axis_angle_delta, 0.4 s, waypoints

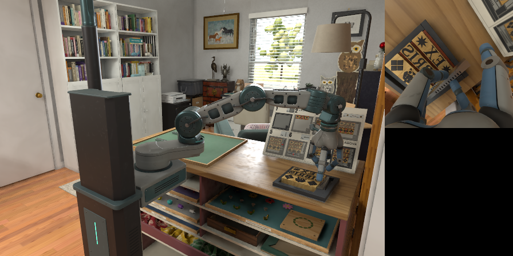R 454 -563 72, 11 1 -99, 4 -100 0, 10, tips 0 -14 157, 98 0 156, 0 16 157, -97 0 156. Base. Camera -655 -725 500, 78 57 -26, 59 -81 -1

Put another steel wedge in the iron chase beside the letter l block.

position: -0.7 -2.9 -1.4; rotation: -0.09 -0.07 -0.99 4.5; gripper: 0.0; thumb: 0.0 0.5 -0.3; index: 0.0 0.0 0.0; middle: 0.0 -0.9 -0.4; ring: 0.0 0.0 0.0
base: 0.0 0.0 0.0
